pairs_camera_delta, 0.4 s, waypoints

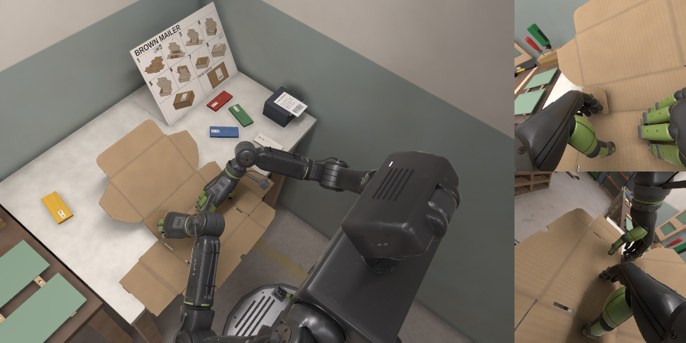R -129 118 1191, -18 52 83, -67 56 -50, 96, tips 16 -10 123, 21 98 127, 3 104 125, -13 105 122, -28 102 104. L -234 172 1110, -6 38 92, 97 24 -3, 66, tips 15 -6 125, 22 -86 125, 4 -88 125, -12 -88 122, -28 -90 109. Base. Camera 1883, 13 -54 -83

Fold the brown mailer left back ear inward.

R: position x=+2 y=+6 z=+9 rotation rx=+0.0 ry=+0.8 rz=-0.2 grip=-15 thumb thumb_x=+3 thumb_y=+4 thumb_z=+1 index index_x=+0 index_y=-3 index_z=+0 middle middle_x=-1 middle_y=-4 middle_z=+1 ring ring_x=+0 ring_y=+0 ring_z=+0 little little_x=+0 little_y=+1 little_z=-1 | L: position x=+4 y=+29 z=-46 rotation rx=+1.4 ry=+10.5 rz=+0.7 grip=+1 thumb thumb_x=+0 thumb_y=+0 thumb_z=+0 index index_x=+0 index_y=-1 index_z=+0 middle middle_x=+0 middle_y=-1 middle_z=+0 ring ring_x=+0 ring_y=+1 ring_z=+0 little little_x=+1 little_y=+0 little_z=+0
